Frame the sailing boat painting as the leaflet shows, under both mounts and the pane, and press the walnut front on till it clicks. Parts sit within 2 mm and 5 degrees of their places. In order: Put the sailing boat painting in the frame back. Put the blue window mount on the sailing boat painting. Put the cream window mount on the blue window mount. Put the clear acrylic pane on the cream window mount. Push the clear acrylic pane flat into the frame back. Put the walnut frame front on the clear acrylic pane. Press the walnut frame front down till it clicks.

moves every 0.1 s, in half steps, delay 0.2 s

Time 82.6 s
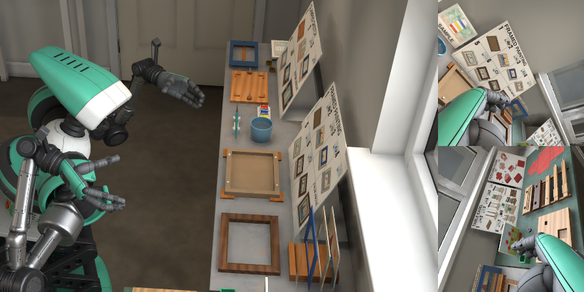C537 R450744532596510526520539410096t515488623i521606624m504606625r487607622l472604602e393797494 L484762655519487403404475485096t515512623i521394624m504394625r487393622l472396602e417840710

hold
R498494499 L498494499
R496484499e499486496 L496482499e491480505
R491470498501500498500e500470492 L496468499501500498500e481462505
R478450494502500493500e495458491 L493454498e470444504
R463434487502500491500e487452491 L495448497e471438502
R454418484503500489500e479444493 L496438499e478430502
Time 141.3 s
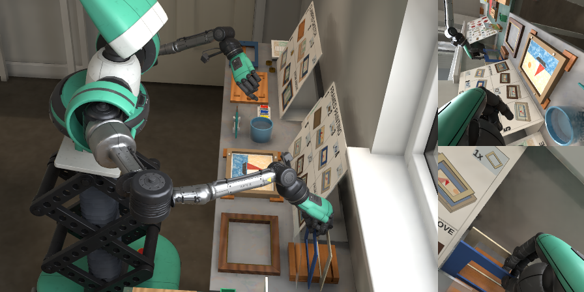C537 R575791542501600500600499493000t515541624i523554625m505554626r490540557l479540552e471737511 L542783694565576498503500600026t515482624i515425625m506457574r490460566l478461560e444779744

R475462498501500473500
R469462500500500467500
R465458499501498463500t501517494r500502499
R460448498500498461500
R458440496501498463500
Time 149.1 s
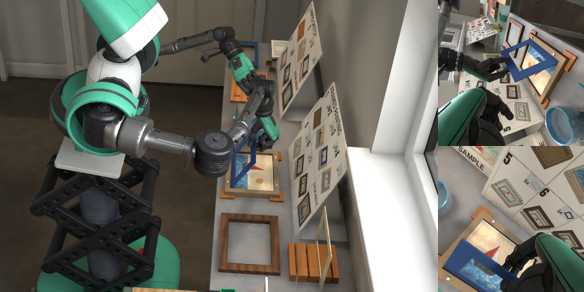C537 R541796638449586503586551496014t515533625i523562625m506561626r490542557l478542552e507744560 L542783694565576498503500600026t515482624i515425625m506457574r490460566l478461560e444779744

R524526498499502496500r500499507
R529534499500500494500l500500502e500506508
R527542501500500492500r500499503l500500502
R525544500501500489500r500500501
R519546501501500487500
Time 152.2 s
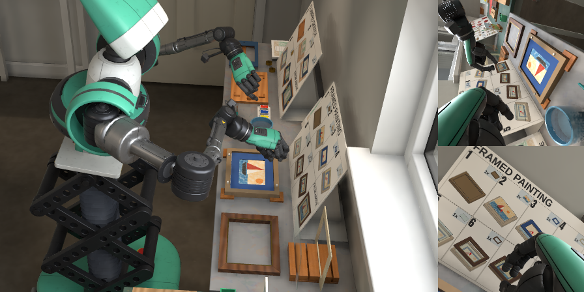C537 R556788610538592506592462495013t515532624i523561625m506561625r490540566l479539560e489738525 L542783694565576498503500600026t515482624i515425625m506457574r490460566l478461560e444779744

R523462402509496479500e407496424
R527470401507498486500e413494439
R532480399500500498500e430488460
R537490400494504510500
R541498399490506519500
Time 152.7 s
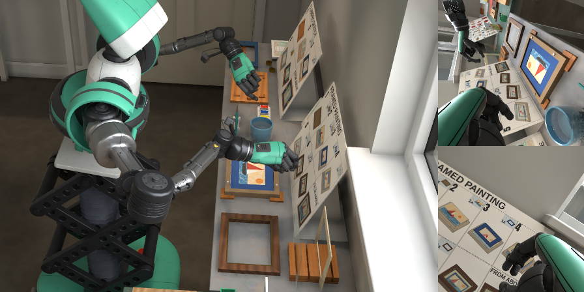C537 R562778584554583512584446495015t515532624i523561625m506562625r490540566l479539560e466737508 L542783694565576498503500600026t515482624i515425625m506457574r490460566l478461560e444779744

R543502399489506523500
R545502398487506524500
R545504400488506526500
R546508412488506528500
R548514426491506529500e533478516
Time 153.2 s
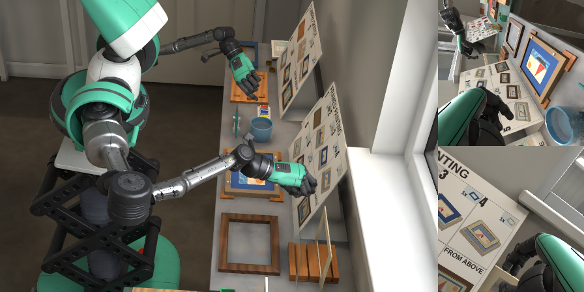C537 R570778557538592504592462495015t515532624i523561625m506562625r490540566l479539560e461734506 L542783694565576498503500600026t515482624i515425625m506457574r490460566l478461560e444779744

R549518449493504531500e545480524
R545520466495502530500e553484530
R535522483498500525500e549492529
R525512492500500516500
R512504497500500508500
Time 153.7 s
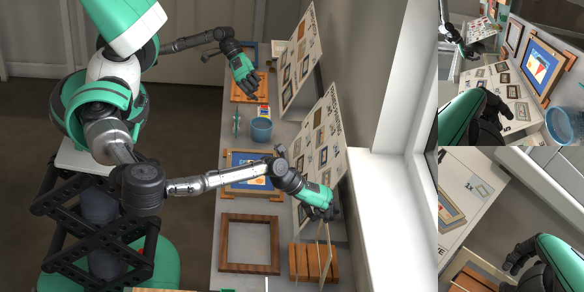C537 R579783542512599500599488494015t515532624i523561625m506562625r490540566l479539560e472730512 L542783694565576498503500600026t515482624i515425625m506457574r490460566l478461560e444779744

hold
hold
hold
R506508500499500502500
R511516501499500504500
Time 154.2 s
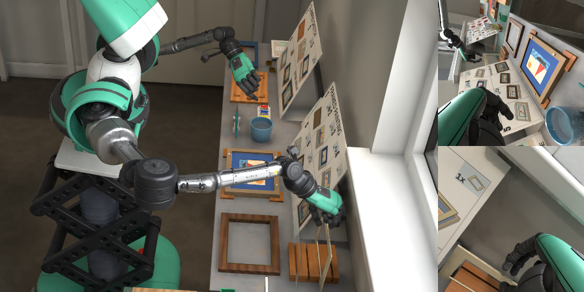C537 R581784541507600500600493494015t515532624i523561625m506562625r490540566l479539560e475729513 L542783694565576498503500600026t515482624i515425625m506457574r490460566l478461560e444779744

R515524502500500506500
R515528502500502506500
R509530502500500506500
R502526501499500504500t500502500i500498500m500498500
R500514500t500504500i500496500m500496500
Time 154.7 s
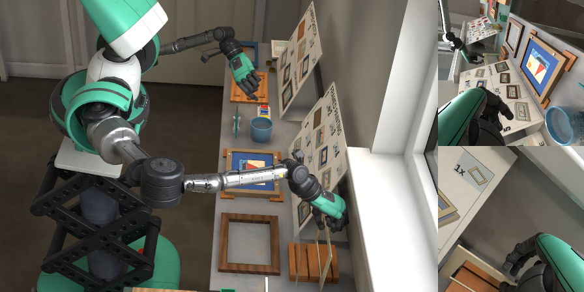C537 R584790542502600500600498493015t515532624i523561625m506562625r490540566l479539560e479731516 L542783694565576498503500600026t515482624i515425625m506457574r490460566l478461560e444779744

R500506500i500496500
Rt500504500i500495500m500496500
Rt500503500i500495500m500496500
Rt500503500i500495500m500496500
Rt500503500i500495500m500496500
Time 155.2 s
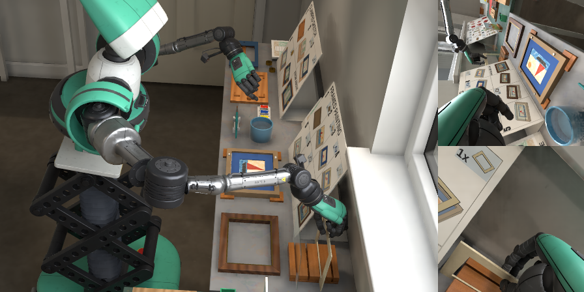C537 R584793542501600500600499493005t515537624i523556625m506557625r490540566l479539560e480731517 L542783694565576498503500600026t515482624i515425625m506457574r490460566l478461560e444779744

Rt500499500i500499500m500496500
Rt500504499i500498499m500499500r500500499l500500499
Rt501511496i499495498m499498498r500500497l500500498
Rt502518494i498493497m499495497l501500497
Ri498492496m499494496r500500497
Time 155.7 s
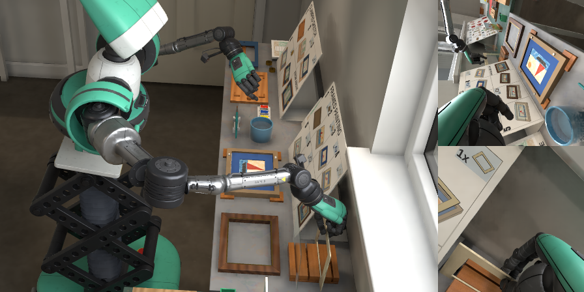C537 R584793542501600500600499493000t515537624i524553626m506553625r490540566l479539559e480731517 L542783694565576498503500600026t515482624i515425625m506457574r490460566l478461560e444779744

Ri498491496m500493496r500500497l501501497
Rt501515494
Rm500493497r499500497l500500498
R498492499r499500497l500500498
R494484500
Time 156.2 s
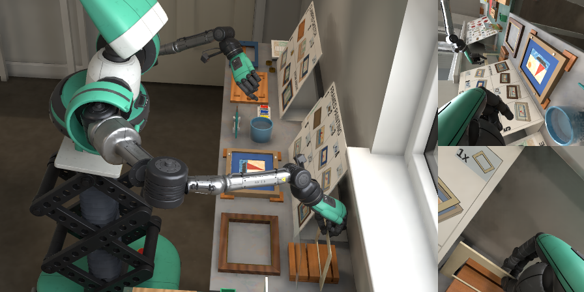C537 R584793542501600500600499493000t516540624i524553625m506553624r490540561l479540555e480731517 L542783694565576498503500600026t515482624i515425625m506457574r490460566l478461560e444779744

R488472501501500496500r500501497l500501498
R480466501500500492500
R471466499500500482500
R463470499501500471500r500501499l500501499
R456476499501498465500
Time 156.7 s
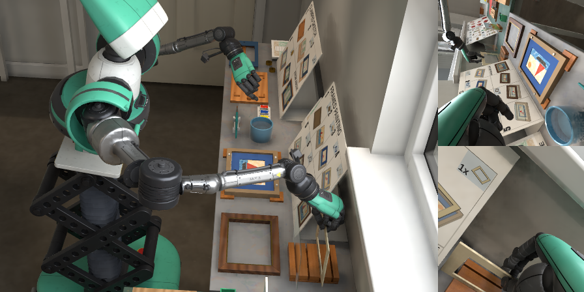C537 R581786542507600499599493493000t515540624i524552625m507553625r490541557l478541552e474730513 L542783694565576498503500600026t515482624i515425625m506457574r490460566l478461560e444779744

R452478500501498463500
R451468500501498465500t502515494r500501499l500500499
R451452500502498467500
R452428498502500468500
R450414496502500475500
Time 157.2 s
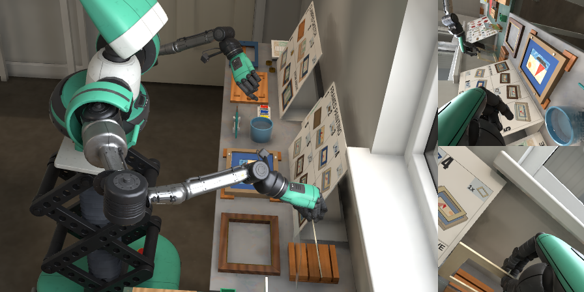C537 R570778542538592497592462494000t516540624i524552625m507553625r490542556l478542551e455734504 L542783694565576498503500600026t515482624i515425625m506457574r490460566l478461560e444779744

R446408497500500482500
R437418497499500488500
R426440500501500496500
R413466505501500504500
R417490523499500513500e451512500
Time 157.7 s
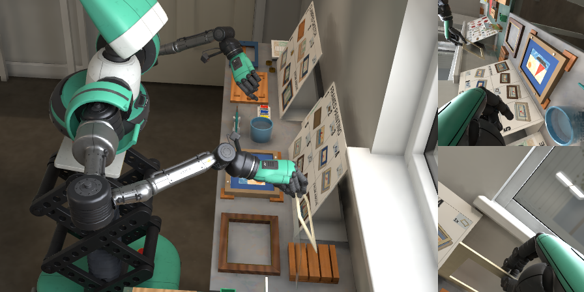C537 R556757542552585497585448494000t516540624i524552625m507553625r490542556l478542551e436735502 L542783694565576498503500600026t515482624i515425625m506457574r490460566l478461560e444779744

R431506544499500521500e485506500
R458520570500498527500
R482524593501498529500
R494530609499500529500e621468513
R497528612499500529500e632460525
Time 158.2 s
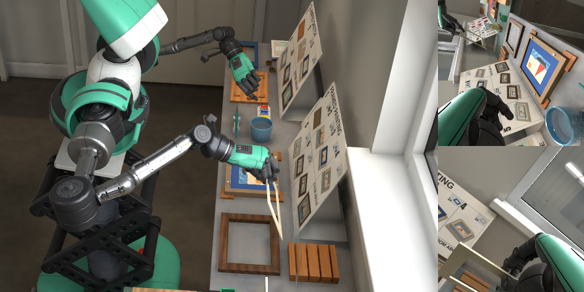C537 R541759556538592498592462494000t516540624i524552625m507553625r490542556l478542551e437735502 L542783694565576498503500600026t515482624i515425625m506457574r490460566l478461560e444780744

R499526612499500529500e631456539
R499528610499500529500e630460556
R499528610499500527500e622468566
R498528608498500525500e609470572
R494528600497500521500e596476579
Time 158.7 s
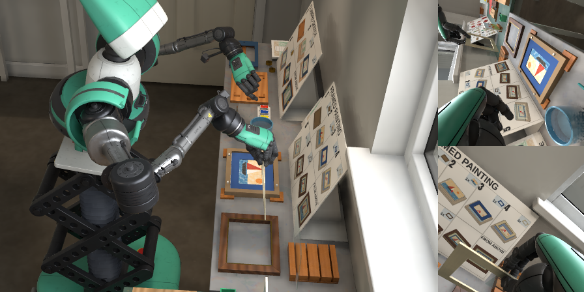C537 R542766585514599499599486494000t516540624i524552625m507553625r490542556l478542551e470725511 L542783694565576498503500600026t515482624i515425625m506457574r490460566l478461560e444779744

R490526593498500515500e581486579
R489528587497500511500e571494577
R488526583496498509500e560494576
R487526581494498510500e555496579
R487528580494500510500e549500582
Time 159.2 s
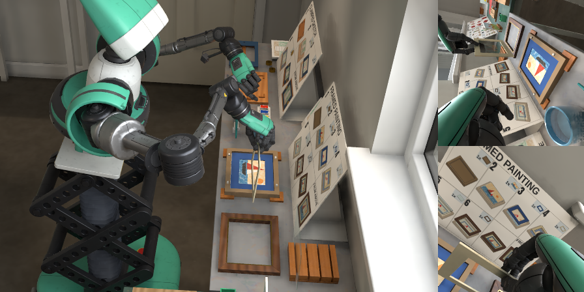C537 R541774609500600497600500494000t516540624i524552625m507553625r490542556l478542551e492721530 L542783694565576498503500600026t515482624i515425625m506457574r490460566l478461560e444780744

R487530581494500510500e546506583
R487528581496500507500e538504585
R486530578496500509500e531506583
R489524573496500507500
R491520556495498505500
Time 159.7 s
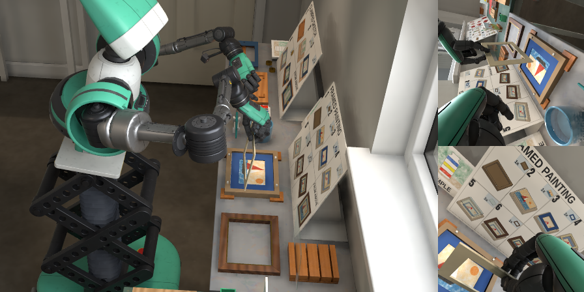C537 R538781630490599493599509494000t516540624i524552625m507553625r490542556l478542551e504722551 L542783694565576498503500600026t515482624i515425625m506457574r490460566l478461560e444779744

R493512539
R497506519500500502500
hold
hold
hold
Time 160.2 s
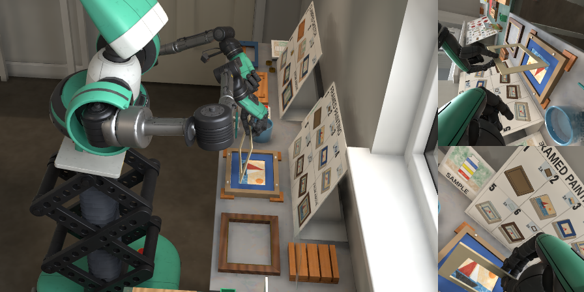C537 R537784639487599491599513494000t516540624i524552625m507553625r490542556l478542551e507724561 L542783694565576498503500600026t515482624i515425625m506457574r490460566l478461560e444779744

R494504501499500496500t503515494i497490496
R489510505497502495500
R482514511494504491500
R481516513495504489500
R483512515
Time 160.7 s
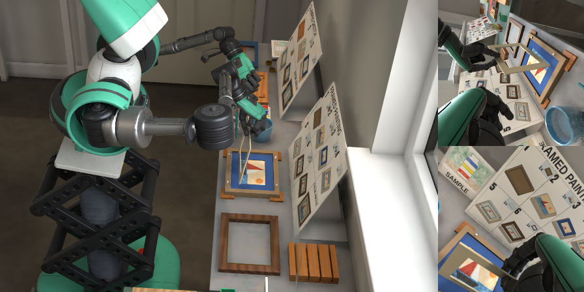C537 R535786640490599488599509493000t516540624i524552625m507553625r490542556l478542551e507724563 L542783694565576498503500600026t515482624i515425625m506457574r490460566l478461560e444779744

R488510509503500495500
R495508497510502498500
R495510487514502499500
R491508482513502501500
R486506485510500506500
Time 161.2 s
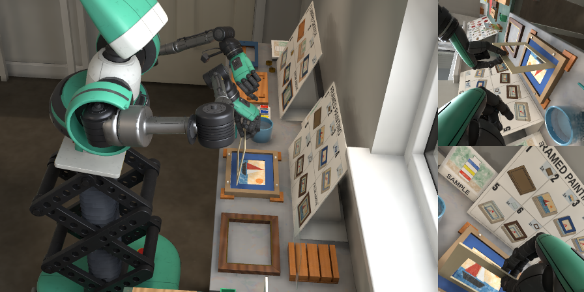C537 R533789641495600493599504491000t516540624i524552625m507553625r490542556l478542551e507726562 L542783694565576498503500600026t515482624i515425625m506457574r490460566l478461560e444779744

R485504491505500511500
R487504497500500516500e499498494
R500506498499500521500
R515506500500500523500
R527508500500500525500
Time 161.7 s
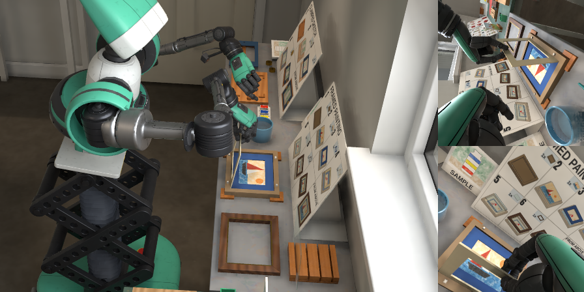C537 R530790639485599497599515491000t516540624i524552625m507553625r490542556l478542551e507727558 L542783694565576498503500600026t515482624i515425625m506457574r490460566l478461560e444779744

R533510500500500527500
R539514500500500531500
R539518500498502533500
R533516500499502529500
R525512500501500520500
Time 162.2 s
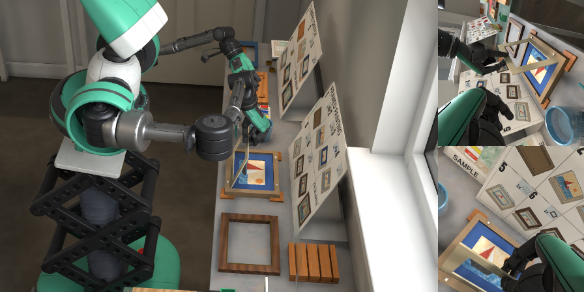C537 R537793639460592499591540491000t516539624i524552625m507553625r490542556l478542551e508731560 L542783694565576498503500600026t515482624i515425625m506457574r490460566l478461560e444779744

R513506501500500510500
hold
R500500500500500500500
hold
hold
Rt502512496i498493497m499495497
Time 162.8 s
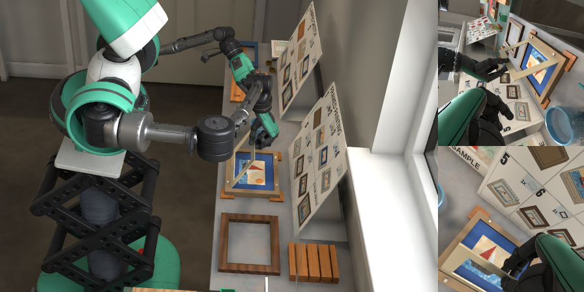C537 R540795638451587499587549491000t516539624i524552625m507553625r490542556l478542551e508734563 L542783694565576498503500600026t515482624i515425625m506457574r490460566l478461560e444779744

R498500500502500500500t501504499i499498499m500498499
R500500498t500499500i500501500m500501500
R500500498504498501500t500499500i500501500m500501500
R500500498t500498500i500502500m500502500
R500500498504500501500t500498500i500502500m500503500
Rt500495500i500507500m500506500r500499502l500499501
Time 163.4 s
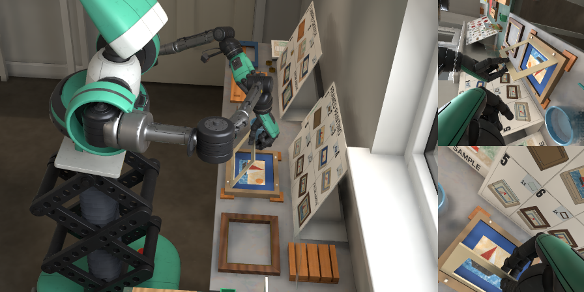C537 R541795638451587501587549493002t515537624i524554625m506555625r490542556l478542551e508734561 L542783694565576498503500600026t515482624i515425625m506457574r490460566l478461560e444779744

R503500497504500501500t500489500i500512500m500511500r500497503
R510506498t500489500i500513500m500512500r500498506l500499504
R516516498501498498500l501498505
R523528500501498496500r500500503l501499505
R529536499500500494500r500500502
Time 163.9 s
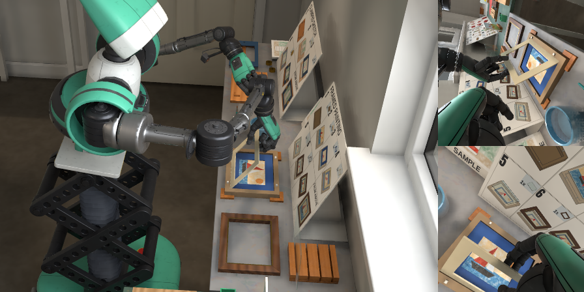C537 R542796638451587503587549495028t515525624i524568625m506568625r490540561l478540555e508736560 L542783694565576498503500600026t515482624i515425625m506457574r490460566l478461560e444779744

R529542501500500492500r500500502l500500503
R525546500501500487500r500500502e502512508
R519548501500500485500r500500502
R515546500500500485500r500500502l501500501
R511544501502500483500
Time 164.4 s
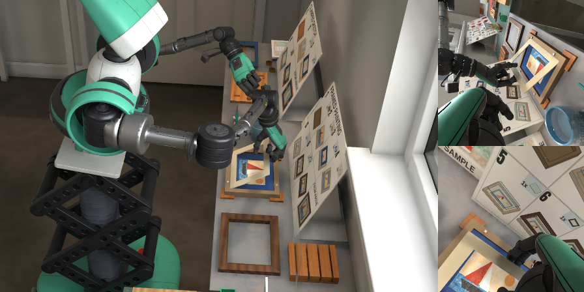C537 R549807637458591503591542495030t515524624i524570625m506570625r490540565l478539559e508739562 L542783694565576498503500600026t515482624i515425625m506457574r490460566l478461560e444779744

R510540500501500481500
R512528499500500477500
R513512501500500473500
R508492500500500469500
R502476500500500467500e499478488
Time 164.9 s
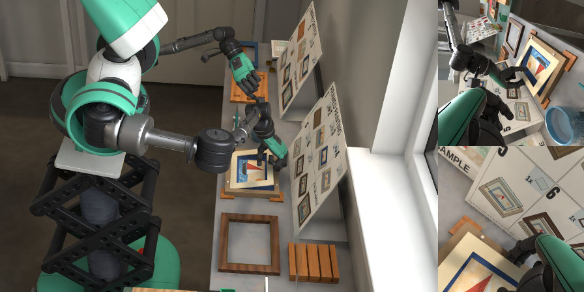C537 R553816637475597502597525494030t515524624i524570625m506570625r490540566l479539560e508743562 L542783694565576498503500600026t515482624i515425625m506457574r490460566l478461560e444779744

R498468499501500471500e499474488
R494468500500500477500e500478490
R494480500501500487500
hold
hold
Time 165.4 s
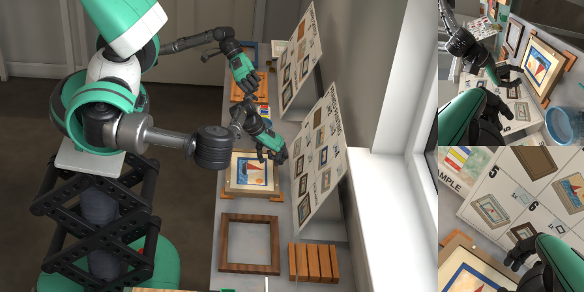C537 R554810637497600501600503494030t515524624i524570625m506569625r490540566l479539560e507738559 L542783694565576498503500600026t515482624i515425625m506457574r490460566l478461560e444779744

hold
R499488494499500494500t500502500i500497500m500498500
R496474484499500488500t500505500i500495500m500496500
R493452473500500477500i500495500
R494440458503500470500t500504500i500495500m500496500
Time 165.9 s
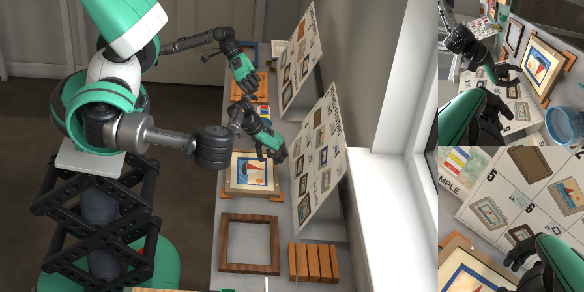C537 R554807636501600500600499494026t515526624i524567625m506568625r490540566l479539560e507737557 L542783694565576498503500600026t515482624i515425625m506457574r490460566l478461560e444779744

R498434443504500466500t500504500m500496500e481464439
R504438427504500466500m500499500e472466422
R511444411507498469500t499500500m500499500e458476405
R516452401510496473500t500502500i500498500m500499500e444490390
R521452396512494472500t501509498i499495499m500495499r500501498l500500498e429494388
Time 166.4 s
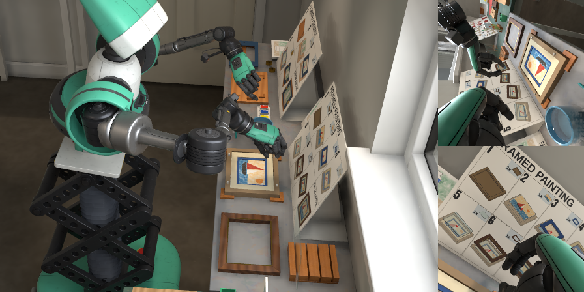C537 R554792620529596502595471494016t515531624i524562625m506563625r490540566l479539560e500730540 L542783694565576498503500600026t515482624i515425625m506457574r490460566l478461560e444779744

R519458394512494472500t500502500i500499500m500499500r500501500l500500499e418502393
R521456394512496472500t499498500i500502500r500500501l500500501e407506400
R521458394510496475500l500500501e399512410
R519466394e401512426
R514478391499500496500e404508439
